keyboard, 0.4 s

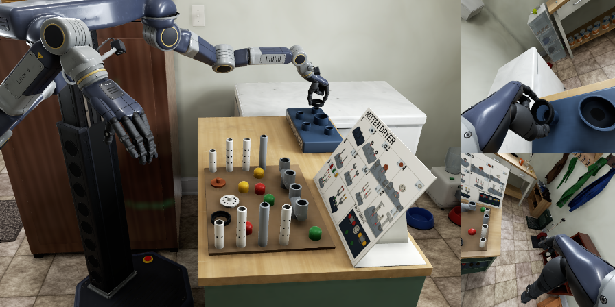R -200 386 733, 0 100 0, 86 0 -52, 96, tips 15 -12 123, 21 106 124, 4 106 125, -13 107 122, -28 104 102. L 381 653 1669, 0 100 0, -91 0 -41, 35, tips 14 -12 124, 15 -79 125, 6 -45 62, -10 -43 56, -22 -42 51. Base. Camera 756, 0 48 88, 100 -1 0

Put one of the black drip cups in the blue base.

L> f2 w1 x15
